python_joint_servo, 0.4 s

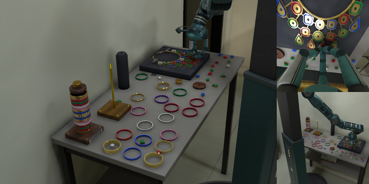R joints 40 37 40 29 -105 47, 444 -241 60, 0 0 -100, 6 -100 0, 1, tips 0 -8 152, 7 4 153, -9 5 153. Torso joints 777. Base. Camera -603 914 739, 69 -52 -49, -62 -78 -5
arm.servo_j([0.699, 0.649, 0.706, 0.502, -1.840, 0.826])
arm.gripper.move(0.001)
arm.move_thumb(0.000, -0.008, 0.152)
arm.move_index(0.007, 0.004, 0.153)
arm.move_middle(-0.009, 0.005, 0.153)
torso.move(0.777)
base.move(0.000, 0.000, 0.000)

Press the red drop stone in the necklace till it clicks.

arm.servo_j([0.695, 0.722, 0.471, 0.490, -1.700, 0.751])
arm.gripper.move(0.000)
arm.move_thumb(0.000, -0.004, 0.150)
arm.move_index(0.000, 0.000, 0.148)
arm.move_middle(-0.001, 0.000, 0.148)
torso.move(0.776)
